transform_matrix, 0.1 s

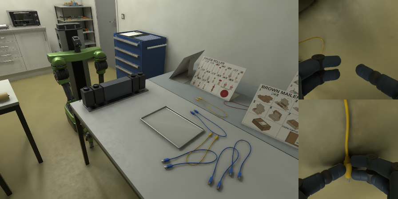R 462 -180 5, 7 -9 -99, 98 -18 9, 6, tips 0 -12 129, 12 11 130, -12 11 130. L 399 241 245, 8 -21 -97, 50 86 -14, 22, tips 0 20 130, 12 -19 130, -12 -19 130. Base. Camera 1931 -592 1479, -66 55 -51, 63 77 3
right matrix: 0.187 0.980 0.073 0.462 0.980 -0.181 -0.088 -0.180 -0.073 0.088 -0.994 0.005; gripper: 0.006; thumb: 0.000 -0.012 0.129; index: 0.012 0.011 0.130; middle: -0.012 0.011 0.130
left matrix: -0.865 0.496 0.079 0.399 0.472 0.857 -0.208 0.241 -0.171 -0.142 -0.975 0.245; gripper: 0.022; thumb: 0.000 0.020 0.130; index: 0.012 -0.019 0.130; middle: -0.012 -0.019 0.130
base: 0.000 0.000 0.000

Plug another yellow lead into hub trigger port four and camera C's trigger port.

right matrix: 0.192 0.979 0.076 0.460 0.979 -0.185 -0.088 -0.183 -0.072 0.091 -0.993 0.034; gripper: 0.000; thumb: 0.000 -0.009 0.127; index: 0.012 0.009 0.129; middle: -0.012 0.009 0.129
left thumb: 0.000 0.019 0.130; index: 0.012 -0.019 0.131; middle: -0.012 -0.019 0.131
